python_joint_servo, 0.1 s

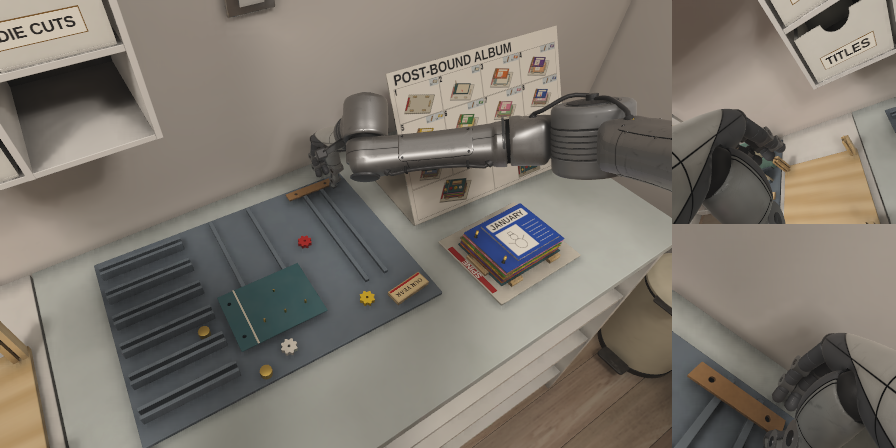R joints 36 51 -50 74 30 -52 64, 733 -469 814, 0 -1 -100, 92 -39 0, 29, tips 15 28 135, 25 73 135, 7 73 136, -12 73 131. L joints 64 64 -48 117 58 -85 63, 673 250 1166, 0 0 -100, -100 0 0, 104, tips 9 10 133, 25 -112 135, 7 -113 135, -11 -113 131. Torso joints 788. Base. Camera 280 118 1473, 40 -54 -74, -81 -59 0
right.servo_j([0.631, 0.891, -0.877, 1.291, 0.522, -0.905, 1.109])
right.gripper.move(0.029)
right.move_thumb(0.015, 0.028, 0.135)
right.move_index(0.025, 0.073, 0.135)
right.move_middle(0.007, 0.073, 0.136)
right.move_ring(-0.012, 0.073, 0.131)
left.servo_j([1.121, 1.118, -0.838, 2.050, 1.020, -1.492, 1.101])
left.gripper.move(0.104)
left.move_thumb(0.009, 0.010, 0.133)
left.move_index(0.025, -0.112, 0.135)
left.move_middle(0.007, -0.113, 0.135)
left.move_ring(-0.011, -0.113, 0.131)
torso.move(0.788)
base.move(0.000, 0.000, 0.000)

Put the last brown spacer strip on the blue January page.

right.servo_j([0.626, 0.880, -0.879, 1.274, 0.510, -0.891, 1.111])
